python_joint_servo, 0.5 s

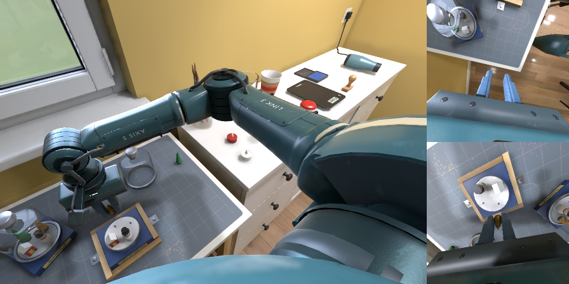R joints 81 14 -95 93 -99 84 -92, 427 5 83, 1 0 -100, 15 99 0, 17. L joints 126 64 -124 129 -79 80 -29, 346 256 197, 0 0 -100, -100 -3 0, 26. Torso joints 358. Base. Camera 94 -50 530, 57 -44 -69, -61 -79 0
right.servo_j([1.422, 0.245, -1.651, 1.621, -1.730, 1.459, -1.599])
right.gripper.move(0.017)
left.servo_j([2.200, 1.119, -2.163, 2.251, -1.375, 1.399, -0.500])
left.gripper.move(0.026)
torso.move(0.358)
base.move(0.000, 0.000, 0.000)

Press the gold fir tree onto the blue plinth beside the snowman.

right.servo_j([1.423, 0.332, -1.658, 1.797, -1.745, 1.467, -1.510])
right.gripper.move(0.000)
